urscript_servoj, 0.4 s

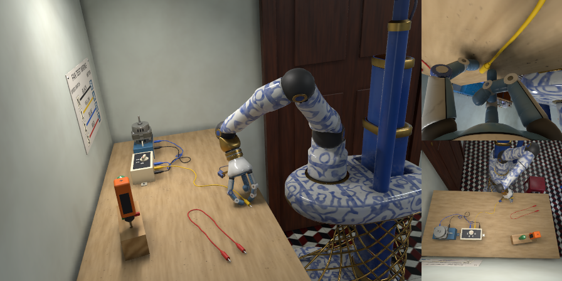R joints -49 43 -68 124 63 82 111, 383 89 12, -18 49 -85, -97 -24 7, 20, tips 0 -33 141, -18 -10 95, 1 0 140. Torso joints 414. Base. Camera 613 1056 664, -11 -91 -39, -98 16 -10
servoj([-0.8574, 0.7536, -1.1901, 2.1691, 1.1044, 1.4347, 1.9357])
rq_move(219)
set_thumb([0.000, -0.033, 0.141])
set_index([-0.018, -0.010, 0.095])
set_middle([0.001, 0.000, 0.140])
set_torso([0.414])
set_base([0.000, 0.000, 0.0000])

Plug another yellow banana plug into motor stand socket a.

servoj([-0.8516, 0.7615, -1.1830, 2.1715, 1.1100, 1.4277, 1.9313])
rq_move(223)
set_thumb([0.000, -0.031, 0.139])
set_index([-0.018, -0.010, 0.096])
set_base([0.000, 0.000, 0.0001])
